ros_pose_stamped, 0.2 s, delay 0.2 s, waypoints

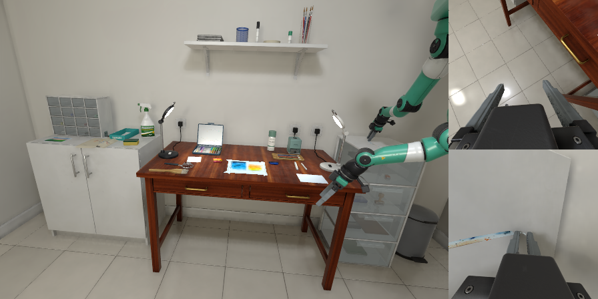R 166 -703 150, 19 -50 -85, 30 -79 53, 14. L 330 199 47, 48 0 -88, 0 -100 0, 80. Base. Camera 266 1114 517, 49 -81 -31, -85 -53 4
right_pose: {position: {x: 0.1657, y: -0.7029, z: 0.1504}, orientation: {x: 0.945, y: 0.175, z: 0.052, w: 0.272}}
right_gripper: {position: 0.0142}
left_pose: {position: {x: 0.3298, y: 0.1989, z: 0.0468}, orientation: {x: 0.969, y: 0.000, z: 0.248, w: 0.000}}
left_gripper: {position: 0.0800}
base: {forward: 0.0000, left: 0.0000, turn_left: 0.000}

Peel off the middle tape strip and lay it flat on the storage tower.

right_pose: {position: {x: 0.1673, y: -0.7066, z: 0.1474}, orientation: {x: 0.945, y: 0.175, z: 0.048, w: 0.271}}
right_gripper: {position: 0.0221}
left_pose: {position: {x: 0.3297, y: 0.1996, z: 0.0471}, orientation: {x: 0.969, y: 0.000, z: 0.248, w: 0.000}}
base: {forward: 0.0005, left: 0.0012, turn_left: 0.000}
